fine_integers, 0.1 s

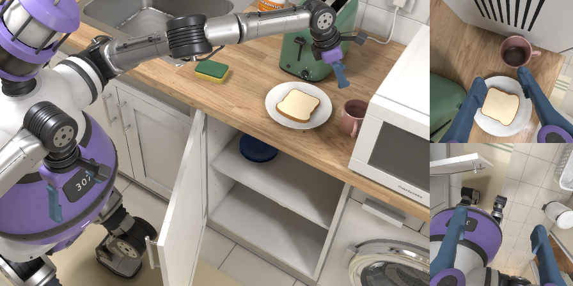R 329 -127 1144, 0 0 -100, 0 -100 0, 100. L 598 582 1087, 37 25 -90, 56 -83 0, 50. Camera 885 -450 1985, -36 54 -76, 83 56 0
32945,-12719,114363,-31401,19,-9,10000,59840,58185,108719,-28069,-8595,-6612,5006

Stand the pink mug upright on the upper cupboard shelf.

32942,-12735,114355,-31399,11,-10,10000,59873,58225,108195,-27925,-8448,-7263,5006
